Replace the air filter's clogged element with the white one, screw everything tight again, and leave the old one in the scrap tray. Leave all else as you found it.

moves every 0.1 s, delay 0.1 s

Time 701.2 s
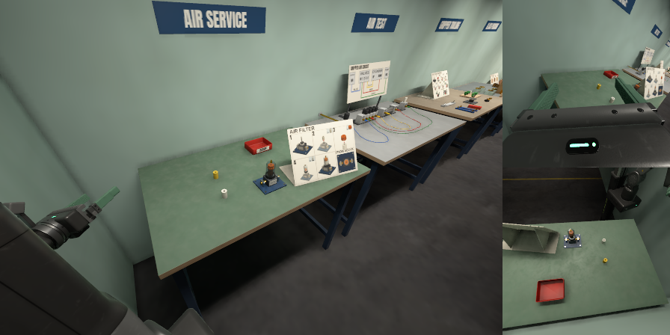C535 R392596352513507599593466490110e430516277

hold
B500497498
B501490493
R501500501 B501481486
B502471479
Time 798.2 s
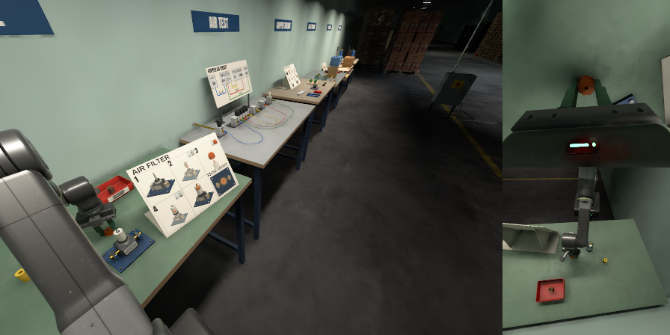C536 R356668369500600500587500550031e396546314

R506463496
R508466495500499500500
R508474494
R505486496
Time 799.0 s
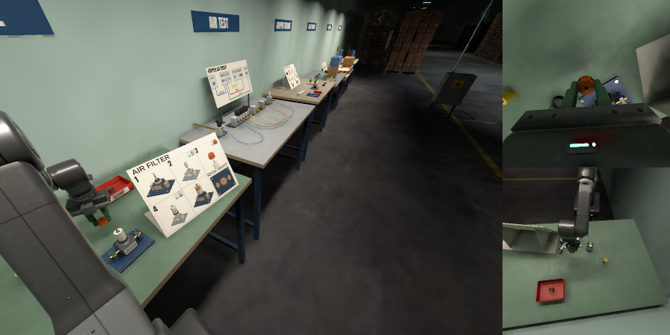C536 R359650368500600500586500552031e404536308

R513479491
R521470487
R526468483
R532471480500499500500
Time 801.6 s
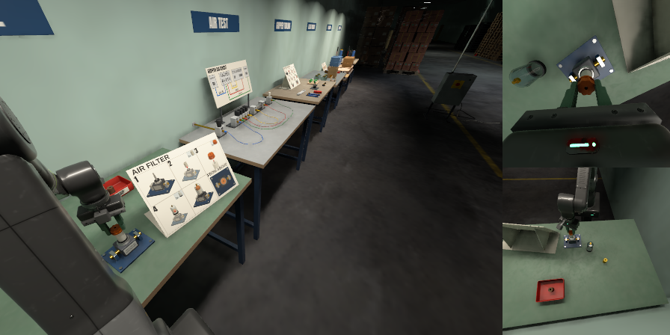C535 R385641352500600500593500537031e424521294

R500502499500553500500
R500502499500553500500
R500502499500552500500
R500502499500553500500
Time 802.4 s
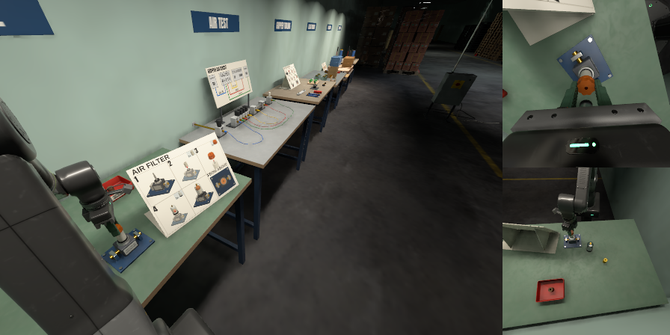C535 R384641352500600500547500412031e423521294

R501501499500552500500
R501501499500553500500
R501501499500553500500
R501501499500553500500
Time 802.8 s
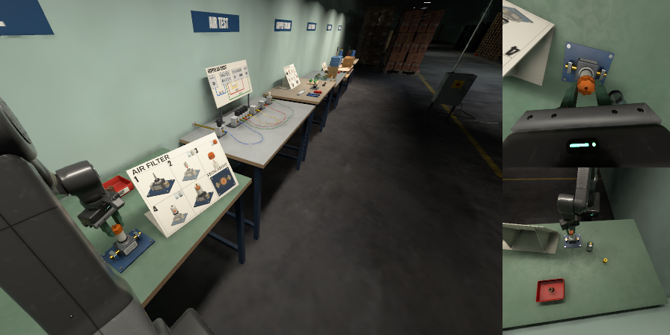C535 R384641352500600500471500404031e423521294

R501501499500553500500
R501501499500553500500
R501501499500552500500
R501501499500552500500
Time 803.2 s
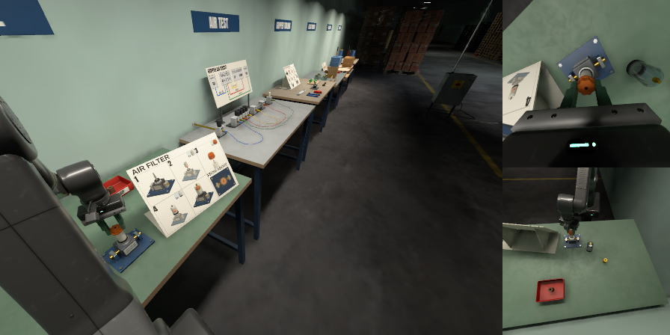C535 R385641352500600500412500452031e423521294

R501501499500553500500
R501501499500553500500
R501501499500553500500
R501500499500553500500
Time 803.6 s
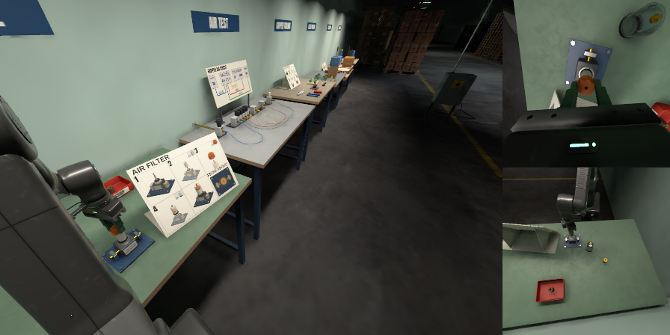C535 R385641352500600500404500528031e423521295

R500500499500552500500
R500500499500552500500
R500500499500552500500
R500500499500552500500
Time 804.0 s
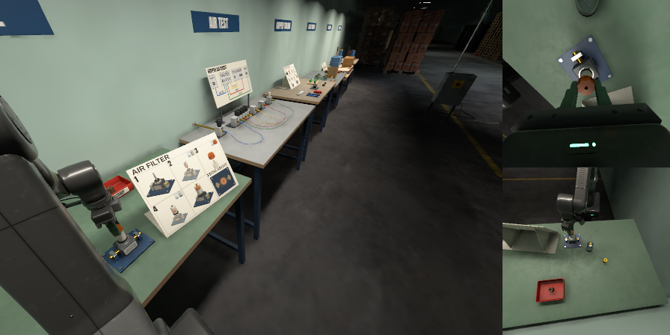C535 R385641352500600500461500592031e424521294

R500500499500549500515
R500500499500530500513
R500500499500511500500
hold
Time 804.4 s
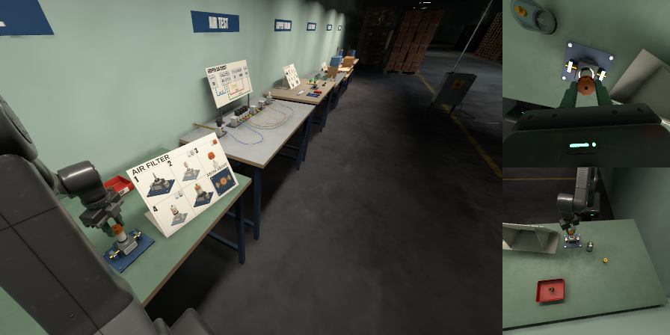C535 R385641352500600500515500599044e424521294

R501500499500496500500
R501499499500476500500
R501499499500456500500
R501499500500446500500
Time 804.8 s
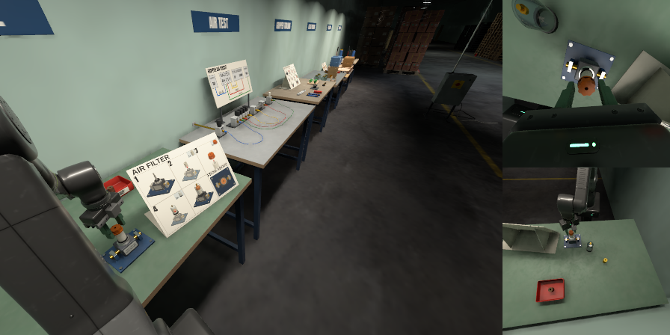C535 R385641352500600500502500600044e424521294

R501500500500445500500
R500500499500445501500
R500499499500444501500
R501499499500444500500
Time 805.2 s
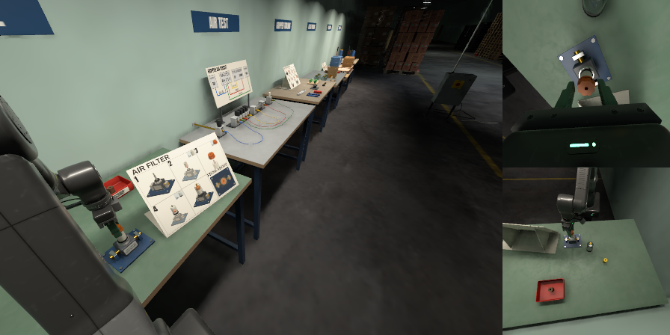C535 R385641352499600499422500562044e424521294

R501499499500445500500
R500500499500445500500
R500500500500445500500
R501499499500445500500
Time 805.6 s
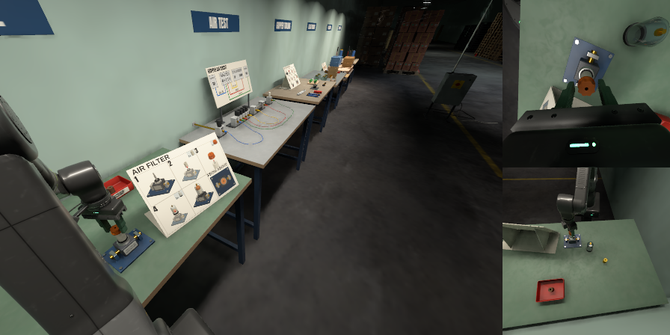C535 R385641352500600499401500483044e423521295

R501499499500445500500
R501499499500444500500
R500500500500444500500
R500500499500445500500
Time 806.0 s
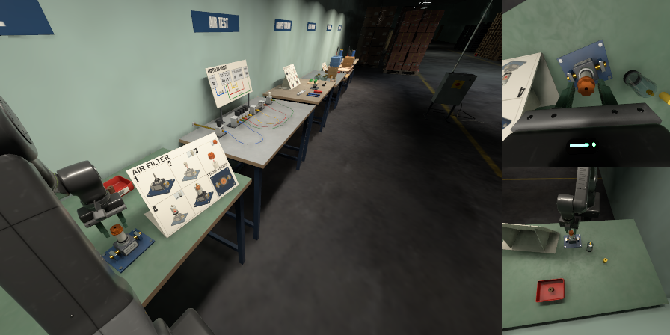C535 R385641352501600499446500416044e423521295

R501500499500445500500
R501499499500445501500
R501499500500445501500
R501499500500445500500
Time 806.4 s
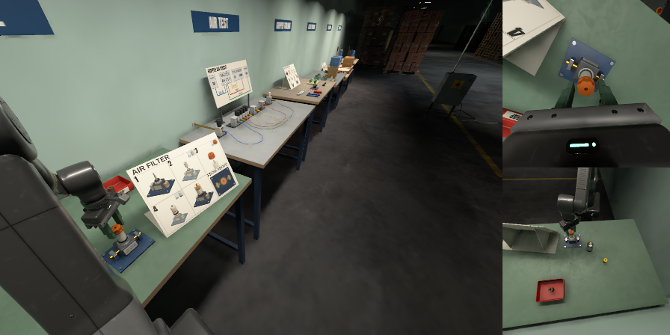C535 R385641352500600500526500403044e423521294

R500499499500444500500
R500499499500444500500
R500500499501445500500
R501500499501445500500
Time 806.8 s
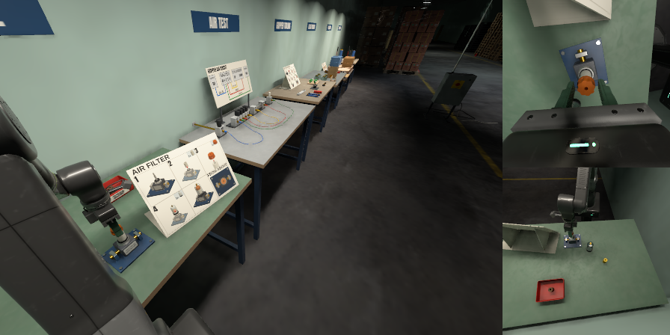C535 R385641352501600500589499455044e423521294

R501499499500445500500
R501499500500445500500
R500499500500448500460
R501499499500463500460
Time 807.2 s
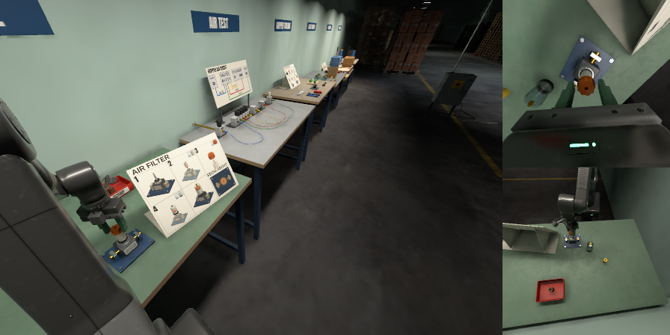C535 R385641352500600501594499535044e423521294

R501500499500481500460
R501500499500493500500
R500500499500498500467
hold
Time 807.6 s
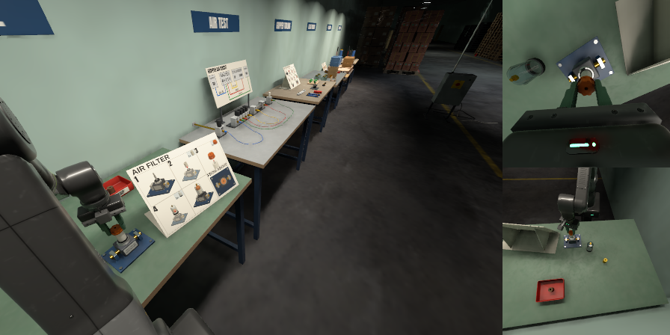C535 R385641352500600501581499558031e423521294

hold
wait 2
R500500499500522500500
R500500499500544500500
R501500499500552500500
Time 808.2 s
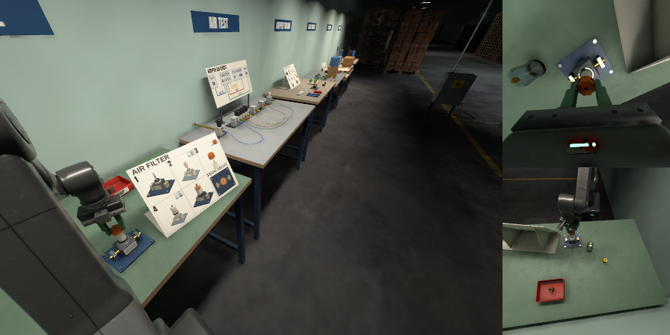C535 R385641352500600501588499548031e423521294

R501500499500552500500
R501500499500552500500
R501500499500552500500
R501500499500552500500
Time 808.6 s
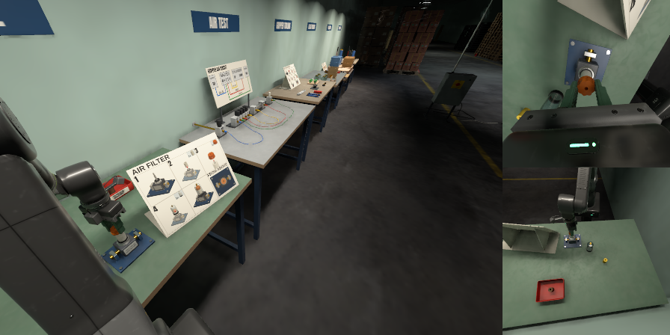C535 R385641352501600500593500463031e423521294

R501500499500552500500
R501500499500552500500
R501500499500552500500
R501500499500552500500
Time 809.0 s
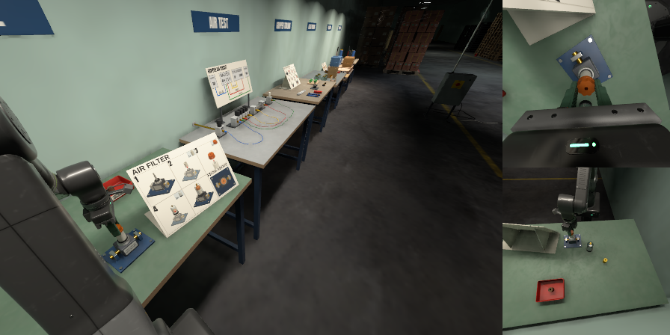C535 R385641352501600500548500412031e423521294

R501500499500552500500
R501500499500552500500
R501500499500552500500
R501500499500552500500
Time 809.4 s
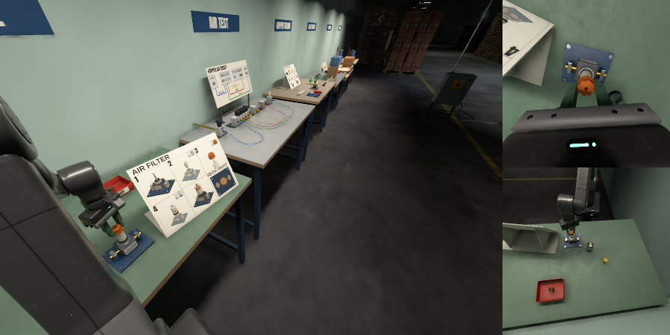C535 R385641352500600499472500404031e423521294

R501500499500553500500
R501500499500553500500
R501500499500552500500
R501500499500552500500
